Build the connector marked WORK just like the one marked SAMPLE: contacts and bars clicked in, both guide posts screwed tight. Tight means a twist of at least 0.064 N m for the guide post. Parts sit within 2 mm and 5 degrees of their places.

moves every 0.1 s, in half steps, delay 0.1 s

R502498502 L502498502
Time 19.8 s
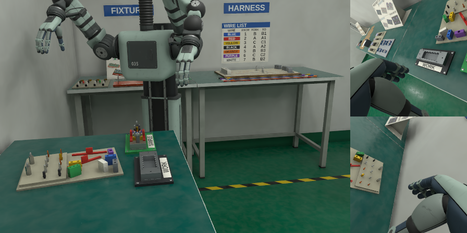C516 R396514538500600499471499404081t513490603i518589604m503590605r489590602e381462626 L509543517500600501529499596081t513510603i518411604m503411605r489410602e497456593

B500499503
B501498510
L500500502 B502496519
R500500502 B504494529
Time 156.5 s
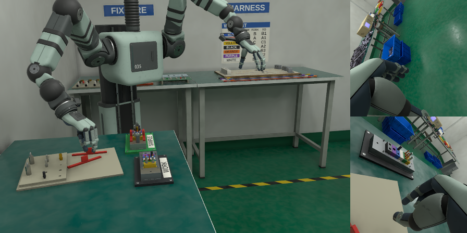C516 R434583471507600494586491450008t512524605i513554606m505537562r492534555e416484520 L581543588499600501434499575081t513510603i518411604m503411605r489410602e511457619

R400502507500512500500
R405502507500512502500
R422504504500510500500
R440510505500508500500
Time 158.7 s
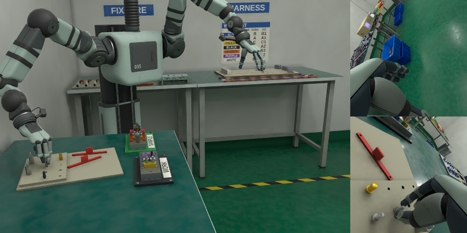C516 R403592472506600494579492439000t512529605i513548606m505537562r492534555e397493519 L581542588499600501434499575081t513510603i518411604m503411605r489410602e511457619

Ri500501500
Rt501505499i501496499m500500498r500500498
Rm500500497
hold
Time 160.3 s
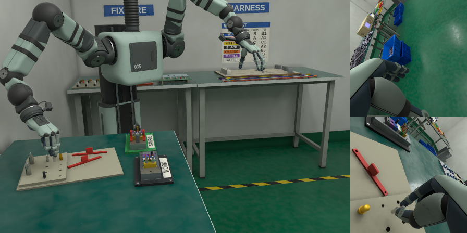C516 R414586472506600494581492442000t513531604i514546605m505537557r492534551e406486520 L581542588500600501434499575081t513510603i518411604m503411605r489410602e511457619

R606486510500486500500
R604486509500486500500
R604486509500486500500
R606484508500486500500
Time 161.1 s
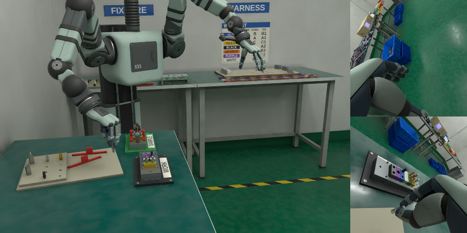C516 R457581475508600496590491458000t513531604i514546605m505537557r492534551e429481522 L581543588499600501434499575081t513510603i518411604m503411605r489410602e511457618

R592488507500488500500
R578494508500490500500
R562500505500492500500
R540508504
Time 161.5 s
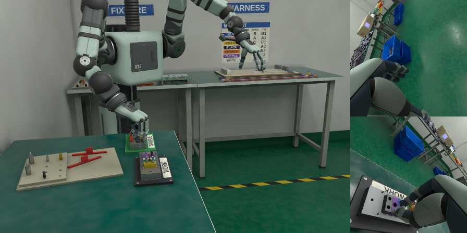C516 R476579476508600496594491467000t513531604i514546605m505537557r492534551e439481525 L581543588499600501434499575081t513510603i518411604m503411605r489410602e510457619

R522512503498498498500
R508508502
R502502502
hold
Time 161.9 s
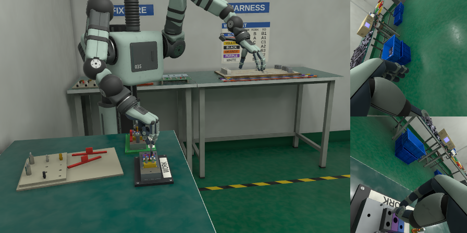C516 R482581476509600496595490469000t513531604i514546605m505537557r492534551e442484524 L581543588499600501434499575081t513510603i518411604m503411605r489410602e510457619

hold
R500502502
R500506502
R498506502
R498506502
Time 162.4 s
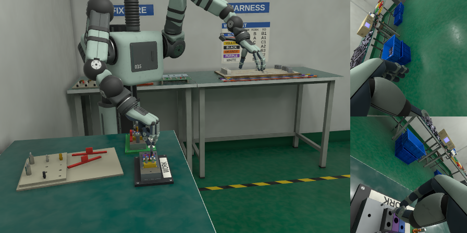C516 R483582476509600496595490469000t513531604i514546605m505537557r492534551e442484524 L581543588499600500434499575081t513510603i518411604m503411605r489410602e510457619

R500504502
R500504502
hold
hold
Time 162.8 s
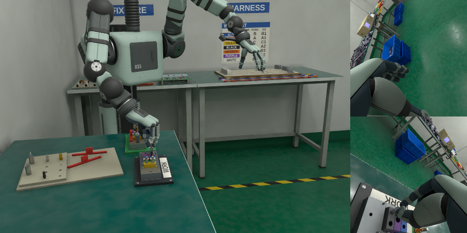C516 R482583476509600496595490469000t513531604i514546605m505537557r492534551e442485523 L581543588499600501434499575081t513510603i518411604m503411605r489410602e510457619

hold
R500502502
R498506502
R498508502
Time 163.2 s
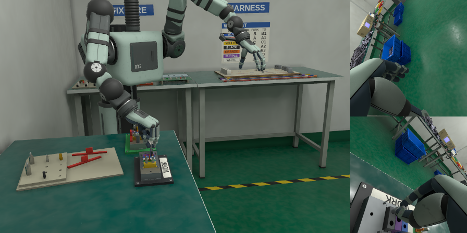C516 R482584476509600496595490469000t513531604i514546605m505537557r492534551e442486523 L581543588499600501434499575081t513510603i518411604m503411605r489410602e510457619

R500506502i501497499r500501499
R500502504t500501500i500499500r500501500
Rt500499500i500501500r500499500
Rr500499501
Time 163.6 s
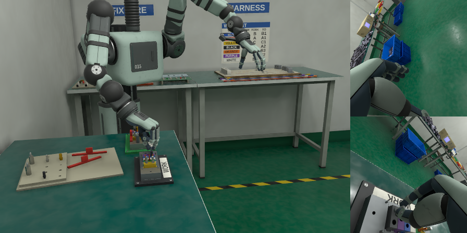C516 R482585476509600496595490469000t513531604i514547605m505537557r492535550e442487523 L581543588499600501434499575081t513510603i518411604m503411605r489410602e510457619

Rt500499500i500501500
Rt500499500i500501500
Rt500498500i499502500
hold
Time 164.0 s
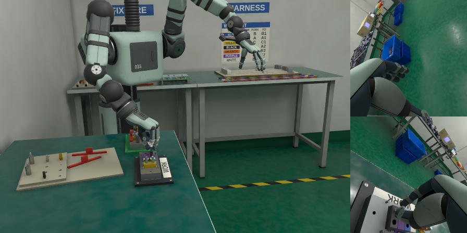C516 R482585476509600496595490469000t513529604i514548605m505537557r492534551e442487523 L581543588499600501434499575081t513510603i518411604m503411605r489410602e510457619

Ri499504500m500500502r500500502
Rm500500504r500500503
Rm500500504r500500503
Rt500499500r500500502
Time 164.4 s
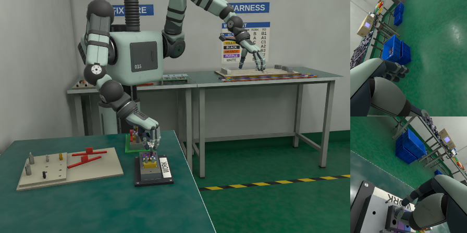C516 R482585476509600496595490469003t512528604i513551605m505537560r492534553e443487523 L581543588499600501434499575081t513510603i518411604m503411605r489410602e510457619

Rm500500502
Rr500500501
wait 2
R500494502
R500488502
R498480502
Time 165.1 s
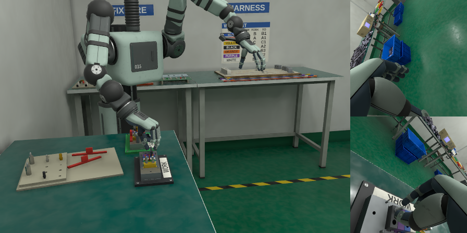C516 R482585476509600496595490469005t512527604i513552605m505537562r492534555e442486523 L581543588499600501434499575081t513510603i518411604m503411605r489410602e510457619

R494476502
R476484505500504500500
R450494505500506500500t500498501i500502500
R422500506500510500500
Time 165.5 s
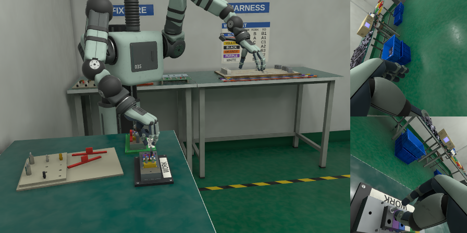C516 R480581477509600496594490468005t512527604i513552605m505537562r492534555e441483524 L581543588499600501434499575081t513510603i518411604m503411605r489410602e510457619

R402502507500512500500
R393502508500512500500
R391502510500512500500
R391500510500514500500
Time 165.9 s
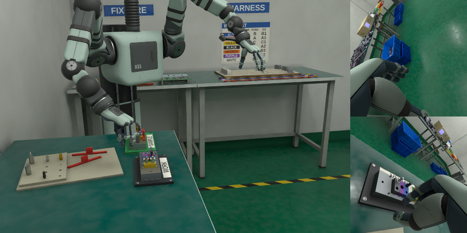C516 R461582478508600495591490461008t512525605i513553605m505537562r492534555e431481523 L581542588499600501434499575081t513510603i518411604m503411605r489410602e511457619

R393500508500514500500
R393502508500512500500
R391502508500512502500
R391502510500514502500
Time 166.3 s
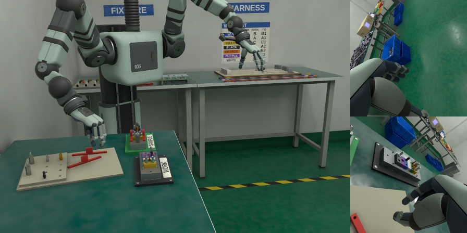C516 R438582479508600495587490452008t512525605i513553605m505537562r492534555e418480522 L581543588499600501434499575081t513510603i518411604m503411605r489410602e511457619

R393502510502514500500
R397502509500512500500
R403502507500512500500
R419506508500510502500
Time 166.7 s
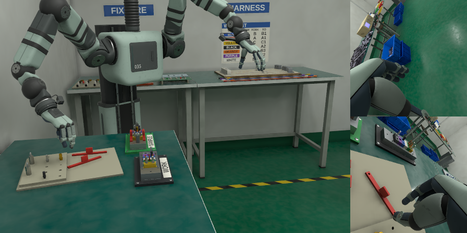C516 R413584481507600494582491443008t512525605i513553605m505537562r492534555e402483523 L581542588499600501434499575081t513510603i518411604m503411605r489410602e511457619

R438512507500508502500
R460514506
R478516505500502500500
R490510503
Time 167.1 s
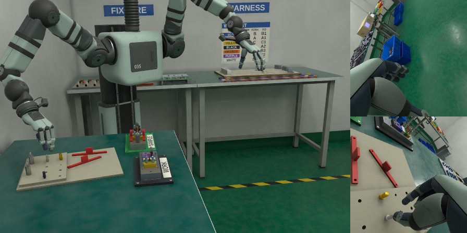C516 R401586481506600494579491439008t512525605i513553605m505537562r492534555e397485523 L581542588499600501434499575081t513510603i518411604m503411605r489410602e511457619

hold
hold
hold
R500508502
R500518500
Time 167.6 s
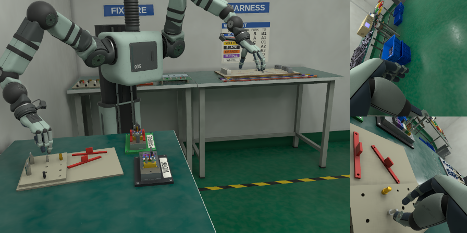C516 R400588482506600494579492439008t512525605i513553605m505537562r492534555e396487522 L581543588499600501434499575081t513510603i518411604m503411605r489410602e511457619

R500520500
R500516502
hold
hold
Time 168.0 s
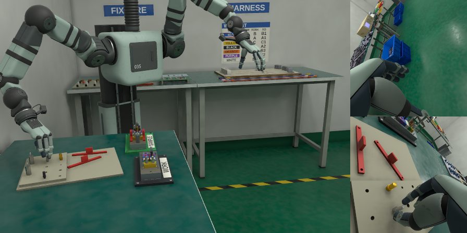C516 R400592481506600494579492439008t512525605i513553605m505537562r492534555e394490521 L581542588499600501434499575081t513510603i518411604m503411605r489410602e511457619

R502498502
R502498502t500505500i500497500
Rt500506499i500495500
hold
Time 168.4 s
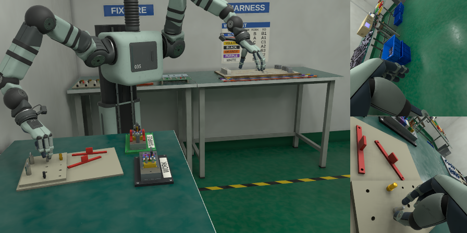C516 R400592481506600494579492439005t512527605i513552605m505537562r492534555e394490521 L581543588499600501434499575081t513510603i518411604m503411605r489410602e511457619

Ri500498499
Rt501505499i501496499m500500498r500500498
Rt500499500i500499500m499500500r500500501
Rt501502499i501497499m500500499r500500499
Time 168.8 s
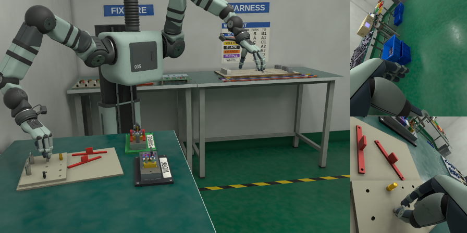C516 R400592481506600494579492439000t513532604i514548605m505537561r492534554e394490521 L581543588499600501434499575081t513510603i518411604m503411605r489410602e511457619

Rt500502499i500496499m500500498r500501498
Rt500503499r500500497
Rm500500497
Rt500503499m500500497r500500498
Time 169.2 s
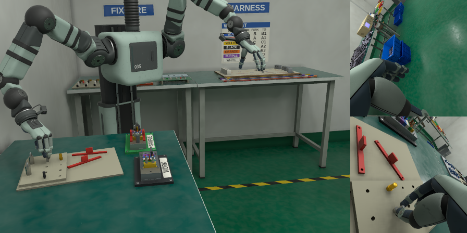C516 R400592481506600494579492439000t513531604i514547605m505537560r492534553e394490521 L581543588499600501434499575081t513510603i518411604m503411605r489410602e511457619

hold
hold
R500494502r500501499
R500492502
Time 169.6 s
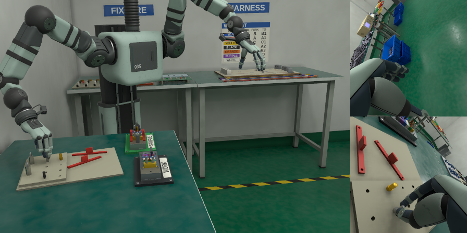C516 R400592481506600494579492439000t513531604i514547605m505537557r492534551e394490521 L581542588499600501434499575081t513510603i518411604m503411605r489410602e511457619

R500486502
R504480502
R522478503
R544478500
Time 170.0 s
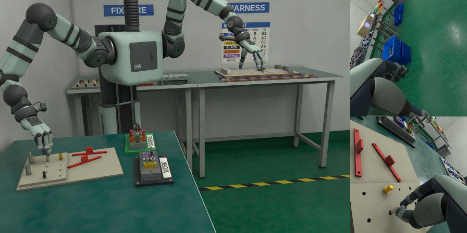C516 R401589481506600494579492439000t513531604i514547605m505537557r492535550e395488522 L581542588500600501434499575081t513510603i518411604m503411605r489410602e511457619

R570478498
R590480497
R600484495
R602486495
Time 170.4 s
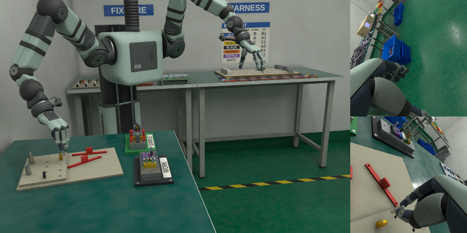C516 R416585480506600494579492439000t513531604i514547605m505537557r492535550e405483522 L581543588499600501434499575081t513510603i518411604m503411605r489410602e511457618

R604486496
R604486496
R604486496
R602484495
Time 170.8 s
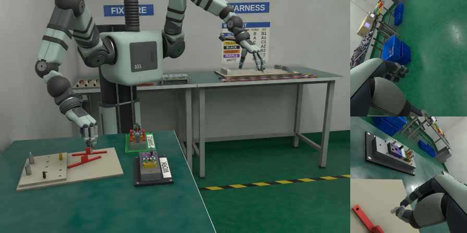C516 R439582479506600494579492439000t513531604i514547605m505537557r492535550e419478523 L581542588500600501434499575081t513510603i518411604m503411605r489410602e511457618

R602484495
R602486495
R598488495
R590488497
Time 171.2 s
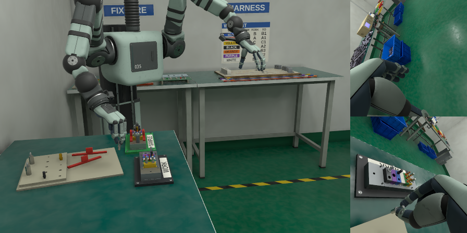C516 R461580477506600494579491439000t513531604i514547605m505537557r492535550e433476527 L581543588500600501434499575081t513510603i518411604m503411605r489410602e510457618

R576494498
R560500499
R538508498
R520512499
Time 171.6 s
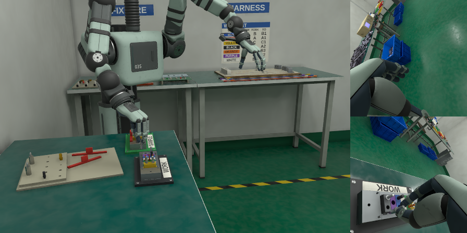C516 R476579476507600494579491439000t513531604i514547605m505537557r492535550e443477530 L581543588499600501434499575081t513510603i518411604m503411605r489410602e510457619

R508508500500500498500
hold
hold
hold
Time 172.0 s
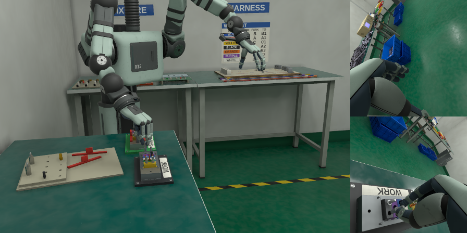C516 R478581476507600494579491439000t513531604i514547605m505537557r492535550e445478529 L581543588499600501434499575081t513510603i518411604m503411605r489410602e510457619

hold
R500502502
R498506502
R498508502
hold
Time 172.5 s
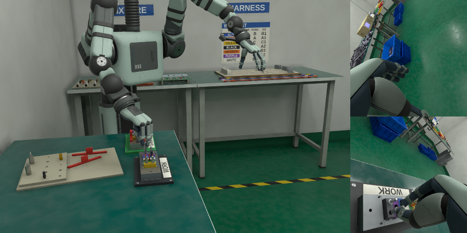C516 R478582476507600494579491439000t513531604i514547605m505537557r492535550e445479529 L581543588499600501434499575081t513510603i518411604m503411605r489410602e510457619

R500504502
R500504502
hold
hold
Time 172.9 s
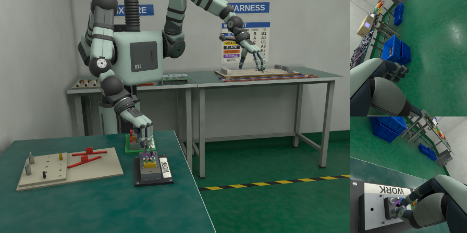C516 R478583476507600494579491439000t513531604i514547605m505537557r492535550e445480528 L581543588499600501434499575081t513510603i518411604m503411605r489410602e511457619

hold
R498502502
R498506502
R498508502
R498506502t500502499
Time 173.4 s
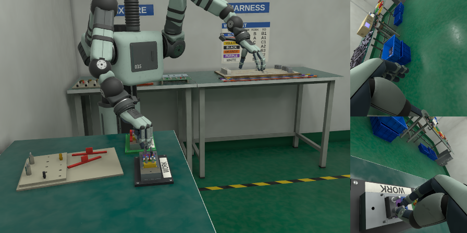C516 R478584476507600494579491439000t513531604i514547605m505537557r492535550e445481527 L581543588499600501434499575081t513510603i518411604m503411605r489410602e510457619

Rt500501500i500499500
Rt500499500i500501500
hold
Rt500499500i500501500
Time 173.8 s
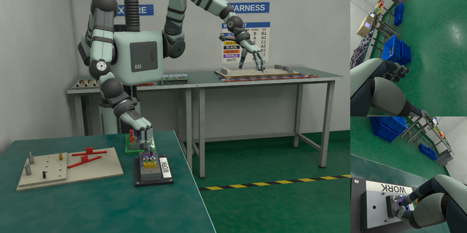C516 R477585476507600494579491439000t512530604i514547605m505537557r492535550e445481527 L581543588499600501434499575081t513510603i518411604m503411605r489410602e510457619

Rt500499500i500502500
hold
Rt500499500m500500501r500500501
Rt500499500i499502500m500500502r500499503
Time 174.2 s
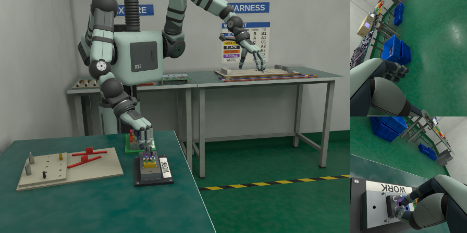C516 R477585476507600494579491439001t512529604i514549605m505537557r492535550e445481527 L581543588499600501434499575081t513510603i518411604m503411605r489410602e510457619

Rt500498500i499502500r500499504
Rt500498501m500500502
Rm500500502r500500502
R500494502i500501500
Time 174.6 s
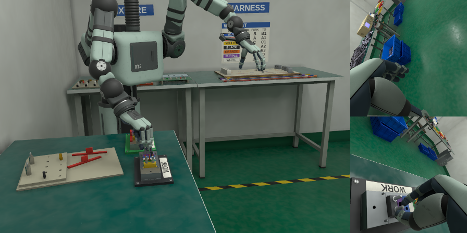C516 R477585476507600494579491439004t512527604i513551605m505537560r492534554e445481527 L581543588499600501434499575081t513510603i518411604m503411605r489410602e510457619

R500488502m500500502r500500501
R500480504
R496478504
R476486507500498500500m500500501
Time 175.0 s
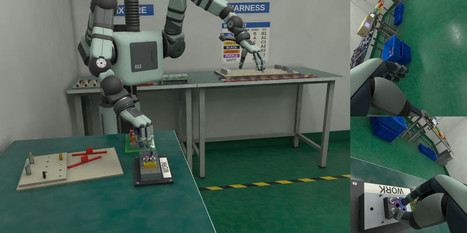C516 R477582476507600494579491439005t512527605i513552605m505537562r492534555e445480528 L581543588499600501434499575081t513510603i518411604m503411605r489410602e510457619

R452494507500496500500t501498500i500502501
R423502510500494500500
R405504513500494500500t500498500e449502483
R397502515500494500500e443504483
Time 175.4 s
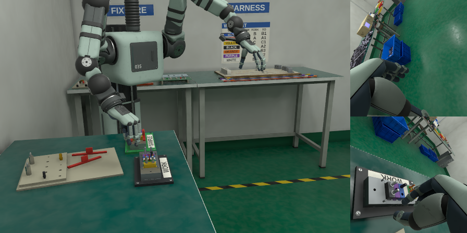C516 R466582477507600494581491441007t513525605i513553606m505537562r492534555e439478527 L581543588499600501434499575081t513510603i518411604m503411605r489410602e511457619

R395502514500492500500
R395502514500492500500
R395504514500492500500
R395504516500492502500
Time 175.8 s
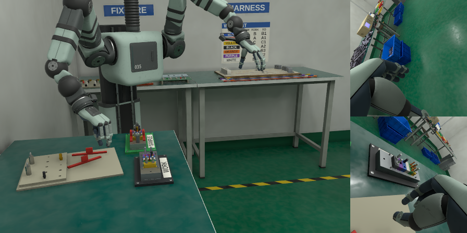C516 R443582480507600495583491446008t512525605i513554606m505537562r492534555e425478524 L581542588499600500434499575081t513510603i518411604m503411605r489410602e510457619

R395504514500492502500
R401504515500492500500
R409504513500494500500
R423508512500494500500
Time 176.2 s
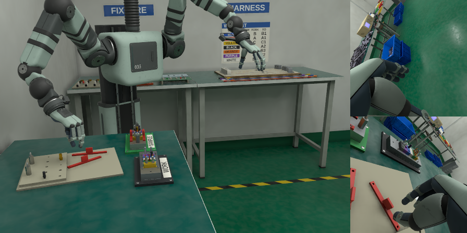C516 R419584483507600495587491451008t512525605i513554606m505537562r492534555e407482522 L581542588499600501434499575081t513510603i518411604m503411605r489410602e511457619

R439512511
R462514508500498502500
R480516505500498502500
R492510504
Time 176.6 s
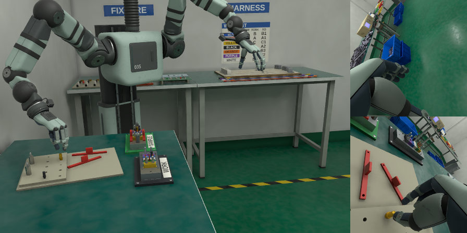C516 R410587484507600495588492453008t512525605i513554606m505537562r492534555e401486521 L581542588499600501434499575081t513510603i518411604m503411605r489410602e511457619

hold
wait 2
R502508502
R502516500
R500518500
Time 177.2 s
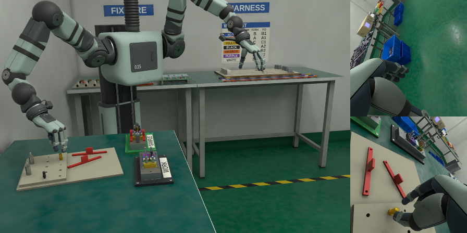C516 R410589484506600495588492453008t512525605i513554606m505537562r492534555e401487521 L581542588499600501434499575081t513510603i518411604m503411605r489410602e511457619

R498516502
hold
hold
hold
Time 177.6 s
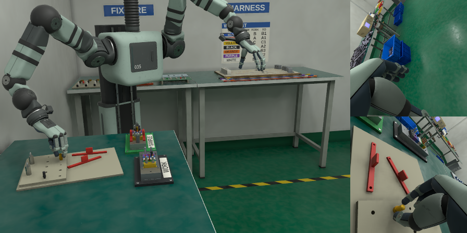C516 R409592484507600495588492453008t512525605i513554606m505537562r492534555e399490520 L581542588500600501434499575081t513510603i518411604m503411605r489410602e511457619

R502498502t500505500i500495500
Rt500505499i500494499
Rt500502500i500497500
Rt500502499i500498499
Rt500501500i500500499
